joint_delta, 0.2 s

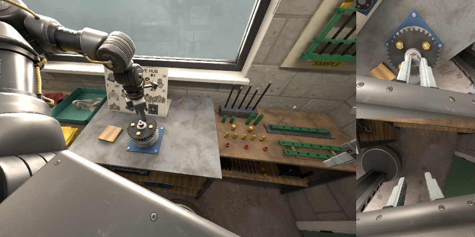R joints 135 51 -125 123 -77 23 124, 430 -360 251, 0 0 -100, 54 -84 0, 39. L joints 125 49 -122 131 -72 14 126, 409 327 192, 1 0 -100, -67 -75 0, 18. Torso joints 762. Base. Head 22 49. Camera 122 30 605, 61 25 -75, 38 -92 0

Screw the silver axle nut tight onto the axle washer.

R499500499498500499498500 L509525495522486497530482
